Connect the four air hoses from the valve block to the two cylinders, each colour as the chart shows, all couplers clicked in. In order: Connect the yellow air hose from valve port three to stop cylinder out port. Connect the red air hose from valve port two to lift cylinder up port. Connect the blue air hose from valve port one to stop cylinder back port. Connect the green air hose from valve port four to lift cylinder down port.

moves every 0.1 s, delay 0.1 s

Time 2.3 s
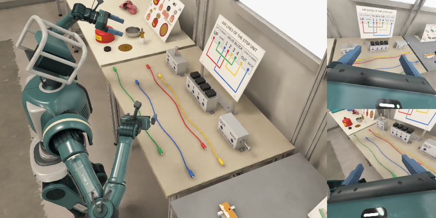C542 R482745509519547586598489484110e454747394 L455697615591540505504504400110e357726641

hold
B501502500
B502506501
B504512503
B506518504
B508523505
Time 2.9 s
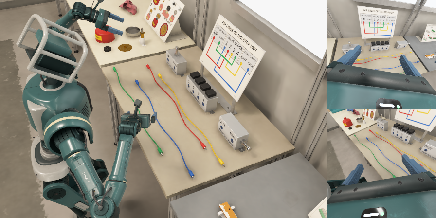C542 R482745515518547586598489485110e455747399 L454697622591540506504504400110e356725646

B510528506
B511531506
B512534507
B512536507
B513537508
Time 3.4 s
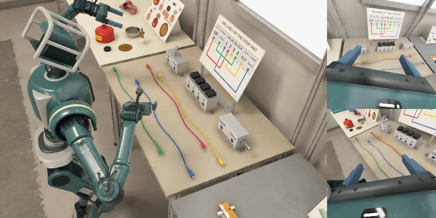C542 R482745534516547587599489487110e457747418 L451697640591540508507504400110e353725663

B513536508
B512534508
B511532507
B510529506
B509525505
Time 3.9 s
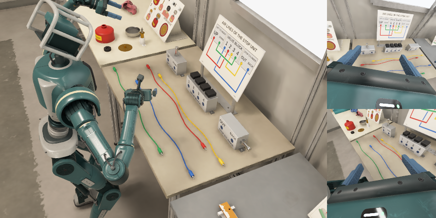C542 R481745556514547587599489490110e460747439 L448697660591540510509504400110e349726681

B507520504
B505514503
B503508501
hold
hold
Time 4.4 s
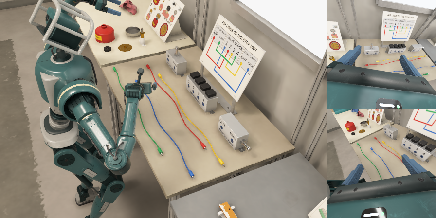C542 R481745564513547587599489491110e461747447 L447697668591540511510504401110e348726688

hold
hold
hold
B502502500
B508507500
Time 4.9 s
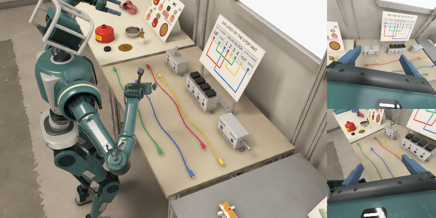C542 R481745564513547587599489491110e461747447 L447697668591540511510504401110e348726688

B517515501
B522519501
B520518501
B511510500
hold
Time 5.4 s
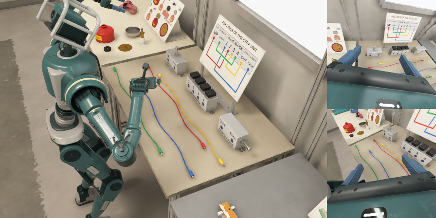C542 R487745575513547587599489491110e466748458 L452697679591541511510503401110e353726698

hold
hold
hold
hold
hold
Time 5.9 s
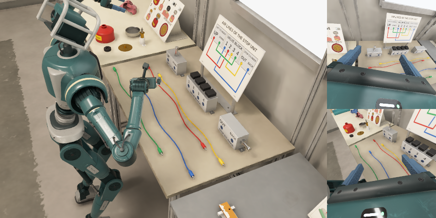C542 R486745574513547587599489491110e466747457 L452697678591540511510504401110e353726698

R505501500500502500500 L500504502499499500500
R511503500500506500500 L501511506499497500500
R522506499499511501500 L503522513498494501500
R531508497499516502500 L504531517496491502500
R537509495499518502500 L506536519495489502500
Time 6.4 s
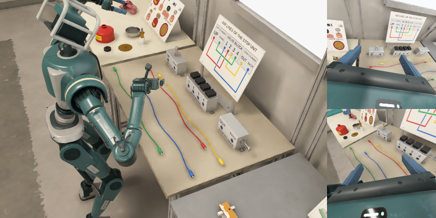C542 R495747573525548584597491476110e467749458 L453705683589542517518500402110e360738700

R538509492499519501500 L506538519495488502500
R538510490499520501500 L506538517495488502500
R537510488499520501500 L506538516495488502500
R537511486499519502500 L507538515495488503500
R536510485499519502500 L508538513495488503500
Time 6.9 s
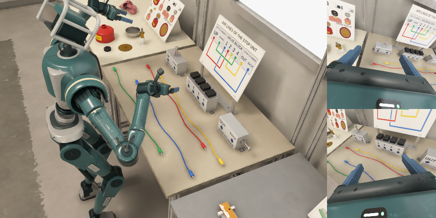C542 R514753567551550570583492445110e469753461 L456726692582548531539492408110e364753697

R535510483499519502500 L509538511495488503500
R534510482499519502500 L510538510495488503500
R534511480499520502500 L511537508495488504500
R533511479499520501500 L512537506495488504500
R532511478499519501500 L513536504495488504500
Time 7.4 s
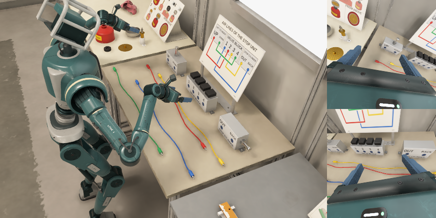C542 R534759556572554544556494417110e471758466 L463748697569557544561487422110e365757696

R530512477499519502500 L514535502494488503500
R529511475499519502500 L516534499494487503500
R528511475499519502500 L517533497494487504500
R527512474500520502500 L518532495495488504500e533514494
R526512474500520501500 L519531493495488504500e531505497
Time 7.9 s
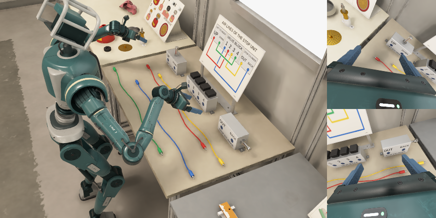C542 R547765544580557520528495404110e473762470 L471764696555566552576485437110e380765693

R524512474500519501500 L520529491496487504500e533500498
R523512473500519502490 L521527490496487504490e536499496
R522512473500519502500 L522525488496487504500e538498494
R521512474500520501484 L522524487496487504480e538497493
R519513475500520501500e509497508 L522522485497487504500e539495491
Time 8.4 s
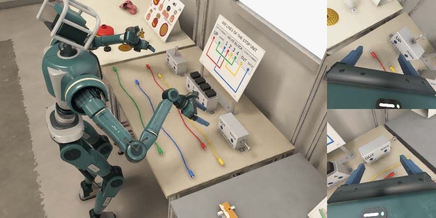C542 R559771529580559491492495400091e476766476 L482778690536573558590488459092e399764691

R518513475500519501489e511486502 L522520485498486504488e540493489
R517512474500519501500e512480501 L522518484499486504500e540491486
R515513474501519501489e512482503 L522517484500486503489e539490484
R514514476501520501500e512486506 L522515484500486503500e539488482
R513515478501520501488e512490510 L520514485501486503488e538487480
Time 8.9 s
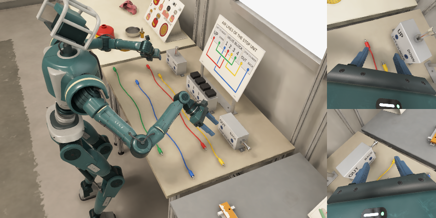C542 R568779514570560461454495411066e482758478 L495789681513576564599494487066e420760683

R512515480501519501500e511492513 L519512486502485503500e536488477
R510515480501519500489e511494514 L517511486503485503489e534490474
R509515481501519500500e511496516 L514509486504486503500e531490473
R508516483501519500494e510498518 L511507488504486502494e528490473
R506516485501519500500e511497520 L509506489505486502500e525490472
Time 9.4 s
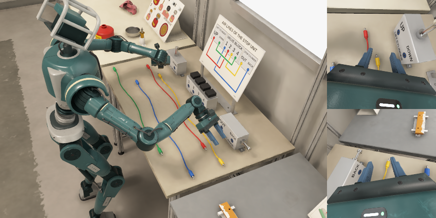C542 R573786505554561442429497430045e488755486 L502793675493572569599499511045e438754669

R505518487501519499500e511495521 L507506490506486502500e523491471
R504517488501519499500e511495522 L505505491506487502500e521491471
R502516490501518499500e510496523 L503504492506488502500e518491472
R500514494501514499500e508496520 L501503493505490501500e514493476
R500511496501510499500e506495515 L500502495504493501500e509495482
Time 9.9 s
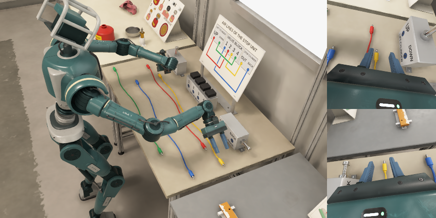C542 R574795499534561429410499456045e493753497 L504796670474564573594500534045e448749654

R500506498501506500500e504495510 L499501497502496501500e505498490
R500503499500503500500e503496505 L500501498501498500500
R500501500500501500500
R500500500 L500500500
hold
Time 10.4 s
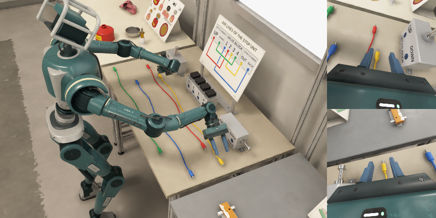C542 R574797499530562427408500462045e495751500 L504796669470562573593500538045e449749651

hold
R500503499500500500486 L499503501500499500486e500497500
R500507499 L497507502e501497501
R501514500e501500504 L495513503e499500502
R501520500e502499506 L494520505e498504503
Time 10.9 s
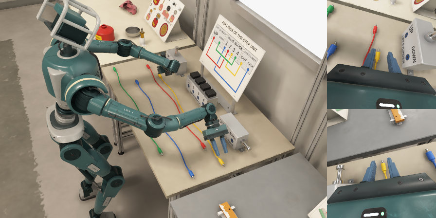C542 R574800498530562427408500462031e495751501 L503799670470562573592500539031e449748651

R502522499e502500507 L494523505499499501500e499506498
R501523499500499500500e501503507 L496523505e499508496
R501520498e500503506 L497520503
R501515498e500503506 L498516502
R501509499e500502504 L499510501
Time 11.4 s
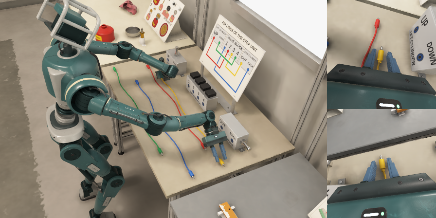C542 R575810497531561427408500461031e495752505 L500810672469562572592501540031e448752650

R500505500 L500505500
hold
hold
R500500500500500500469 L500500500500500500469
hold
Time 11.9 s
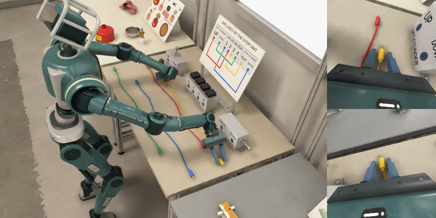C542 R575811497531561427408500461029e495753505 L500811672469562572592501539027e448753649

hold
hold
hold
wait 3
R500498500 L500497500
R499495501 L501492498
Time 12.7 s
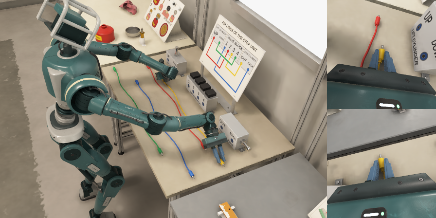C542 R575811497531561427408500461016e495753505 L500811672469562572592501539016e448753650

R498488503500498500500 L503483494500501500500
R498481504500496500500 L505474489500503500500e502483506
R497476507500491500500 L508471482500509499500e503475509
R496475510500485500500 L510473475500515500500e505472506
R493478513500482500500 L512478469500518500500e506475500
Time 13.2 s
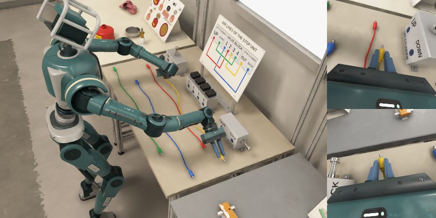C542 R574800501543561433416500446016e494748495 L504798663481562576597500524016e450743653

R492480515500481500500 L514482466500519500500e507478494
R492483518500481500500 L516487465500519500500e506482490
R491486521500481500500 L517491464500519501500
R490489523500480500500 L518494464500519500500
R490493525500480500500 L518496463499520500500
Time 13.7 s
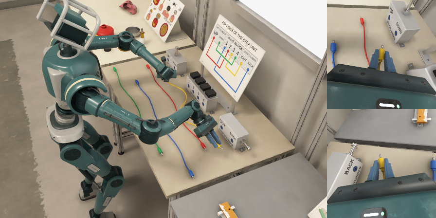C542 R569793511561561450437500422016e489743482 L512792646506562579600500493016e453735647

R491496525500481500500 L518498463499520500500
R492499526500481500500 L519500464500520500500
R492502526500480500500 L520502464500520500500
R493504526500480500500 L521503464500519499500
R494505527500481500500 L521504464499519499500
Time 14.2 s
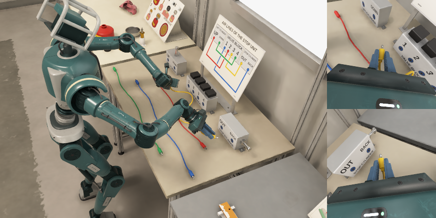C542 R565793526576561477472500404016e486742476 L523793624536562570589500455016e455734639

R496507527500481501500 L522506465500520500500
R498510526501480501500e498498497 L523508467500520500500
R501511525501480500500 L524509468500520500500e501509487
R504512523501481499500 L525511470499520500500
R506513521500481500500 L525513474499520500500
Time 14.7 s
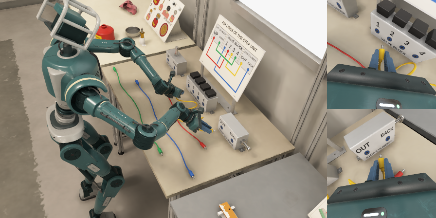C542 R566799539579562505507500400016e485742475 L535797607558562553568500426016e456737631

R508512518500480500500 L525513481500519500500
R509511513500480500500 L522513488500519500500
R508509508500482500500 L518511495499518500500
R507505505501485500500 L512509500499516500500
R504502503501490500500 L507506501500510500500
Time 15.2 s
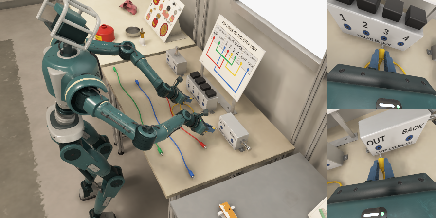C542 R570803544573562530538500407016e485742475 L544803603571562532541500409016e455740633

R502501501 L503503501500505500500
L501501500
hold
hold
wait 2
R504500500 L503500504
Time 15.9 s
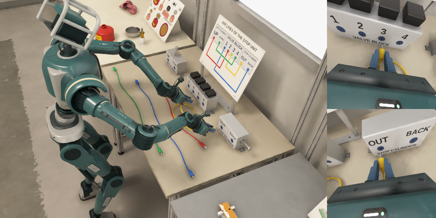C542 R570803545572562531539500408016e485742474 L545803603572562530539500408016e455740634

R509501501 L506499508501500499500
R512501503e506496508 L508499509
R511500504 L509499508500500499500
R510499503 L509500505
R508500503 L508500503
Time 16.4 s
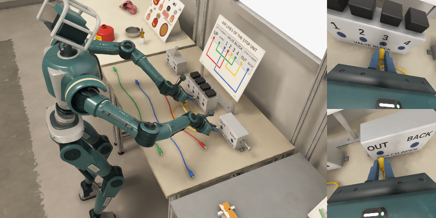C542 R575804546572562531539500408016e488741478 L549803607573561531540499408016e455741634

R507500504 L507500502
R508500504 L508499504
R510500504 L510499505
R512500505500500499500 L512499506
R511500505 L511499506
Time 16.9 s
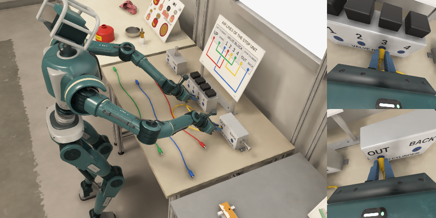C542 R578804547572563531539500408016e489741482 L552803608572562531539499408016e455742631

R513500505 L512499506
L512499506
hold
R505500502 L505499503
R502499501 L501499502
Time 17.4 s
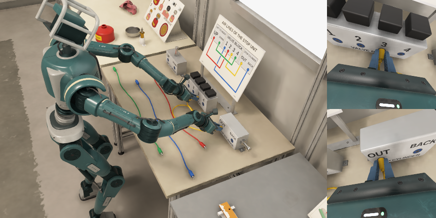C542 R579804548572563530539500408016e490741483 L553803608572562531540499408016e455743630

R500500500 L499499501501500498500
R498500499 L498499500
R498499499 L498499500
hold
hold
R499499500500500500516 L499499500501500500516
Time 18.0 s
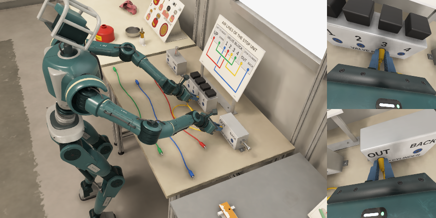C542 R579804548572562531539500408016e489742482 L553803608573561531539499408016e455742631

R500499500 L499499501
hold
R499501500500500500508 L499500500500499500510
R498500499 L497497498
R496497498500500500505 L492492498500500500505
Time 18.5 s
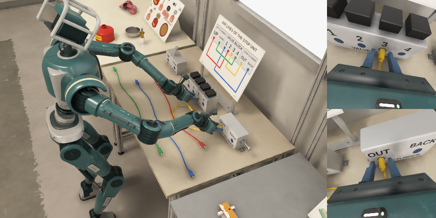C542 R579804547572562531539500408036e489742481 L552803608573561531540500408036e455742632

R494492497500501500500 L483484503500499500500
R492489496500503500504 L474478510500496500504e498474528
R490487495500508500500 L467477519500490500500
R489487494499513500500 L464480527500485500500
R489487493499516500500 L463485533500481501500
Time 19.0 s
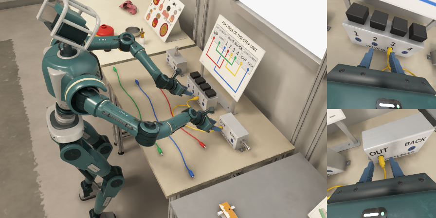C542 R574798545575562522529500404045e487741478 L538792615569561540551500414045e454731645

R489486493500517500500 L464489537500480501500
R488487492500517500500e502496502 L465492539500480501500
R487488491500517500500 L466493541500480500500
R487489491500517500500 L467495542500480500500
R487490490500517500500e502499503 L467498542500480500500e490496521
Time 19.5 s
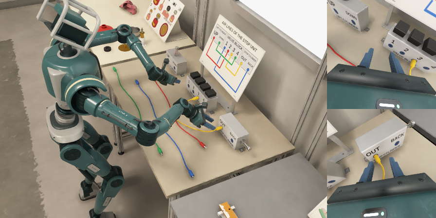C542 R567791540579562496495500400045e488740478 L519788638548561562579499439045e449728657

R486492490500517500500e504498506 L468499543500479501500e490496521
R486493489499517500500e504500507 L469500544500479501500
R486495488499517501500e504500507 L469501544500480500500
R486498487500517501500 L470503543500480500500
R486501487500517500500 L471503543500480501500
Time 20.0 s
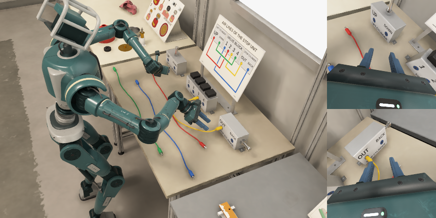C542 R560788535574562474468500405045e490740481 L504788658525562574595499468045e443727669

R487505486500517500500 L472504544500480501500
R489509488500517500500 L472506544500481500500
R491513489499518501500 L472508544500481500500
R494516491499518501500 L473510543500480500500
R496517494500517500500e507505519 L476511541500480500500
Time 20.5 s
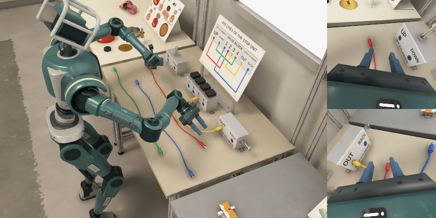C542 R554793529562562452439499420045e492744487 L490792682497562578600500504045e434730679

R497516496500517500500e508501521 L479513535500481500500
R498513498500517500500e508499522 L483514529500481500500
R500510499500515500500e508496522 L489515519500482501500
R500507500500513500500e507495520 L494513511500485500500
R500504500500509501500e504496513 L497508504500491500500
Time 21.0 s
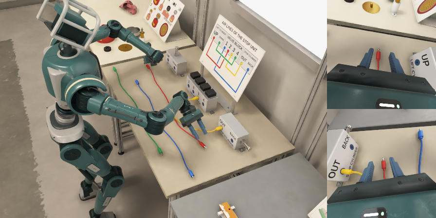C542 R554800528545562436418500442045e496743498 L482799696471562572593500538045e433736680

R500502500e502496506 L499504501500496500500
hold
hold
hold
R501503499500500500486 L499503501500500500486
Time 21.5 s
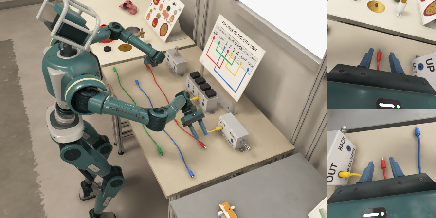C542 R554800528544562435418499443045e497742500 L482800696469562572592500539045e434737679

R502508497 L499508502500499500500
R503516496 L498517504
R504522495500500499500 L497522504500499499500
R503523495 L497522504499499499500
R502518497 L498518503
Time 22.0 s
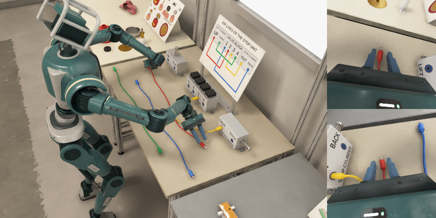C542 R555808525544561435417500444031e496746501 L481808697468563571591500541031e433742678

R501511498 L499512501500499500500
R501506499 L500506500
hold
hold
R500500500500499500469 L499500501500500500469
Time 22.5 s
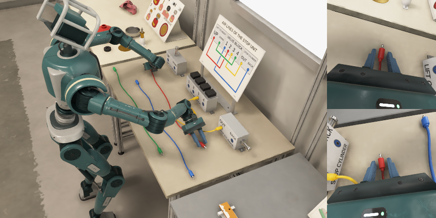C542 R555812525545561435417500444031e496747502 L481812698468563571591500542031e434744677

hold
R500500500500500500500 L500500500
hold
hold
hold
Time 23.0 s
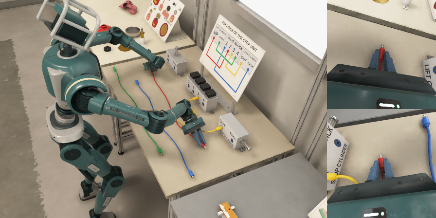C542 R555812525545561435418500443015e496747501 L481812698467563571591500542015e434744677

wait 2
R500496500 L500499500
R499491501 L500497500500501500500
R498479505500499500500 L501493499500502500500
R496468510500497500500 L502490498500504500500
R494462518500492500500 L502487498500509500500
R491464526500487500500 L503486498500515500500
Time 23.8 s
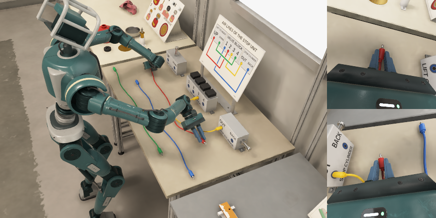C542 R554800529549562438421500438015e496742499 L481808697473563573594500535015e432741680

R489469533500484500500e504477502 L503486498500518500500e488482513
R488475538500483500500e505476509 L505486499500519500500e489481512
R487482542500483500500e505482514 L506487500499520500500
R487488544500483500500e504492517 L507488500499520501500
R486492545500483500500 L508488500500519500500
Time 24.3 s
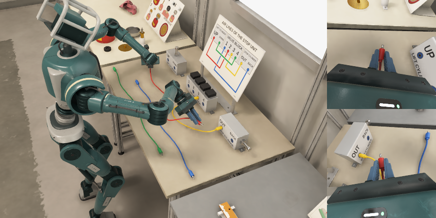C542 R549788547564562454441500419015e499733503 L484801697497563577600500504015e426732687

R486495546500483500500 L511489501500519500500
R487500546500483500500 L512493502500520500500
R488502547500483500500 L514495503500520500500
R488505546500483500500 L514498503500520500500
R488507546501483501500 L514501503500520500500
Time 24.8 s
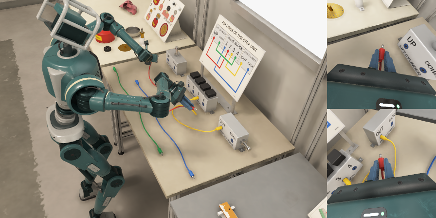C542 R542787572575561475468500405015e500733515 L490797697524563574595500469015e419728691

R488509546501484501500e500502524 L514503503500520500500
R489510546500484500500e499503525 L514504504499519500500
R491513546500483500500e498504524 L513505504499520500500
R492515545500483500500 L513506504500520500500
R494517543501483500500 L512507504500520500500
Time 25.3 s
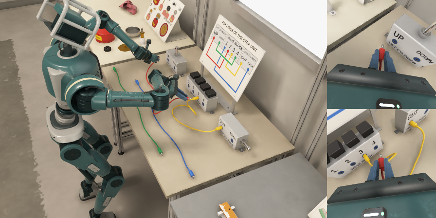C542 R537792597578562498498500400015e499736528 L497799699549563560577500437015e411727695

R497518541501483500500 L511507504500520500500
R501518535501482500500 L509507503499520500500
R505516529500483500500 L508506502499519500500e484507507
R507514519500484500500e499506502 L506504502500518500500e483509506
R508511511500486500500e501500495 L504503501500516499500e484509505
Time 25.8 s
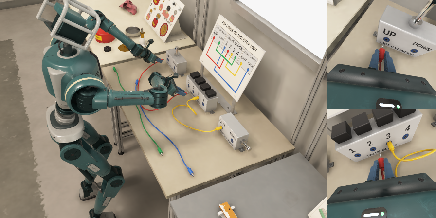C542 R537801616575562522529500404015e498740533 L503802701567563539550500414015e403730698

R506506505501491500500 L502501501500510499500e489505503
R504502502 L501501501500504500500
L501500500
hold
hold
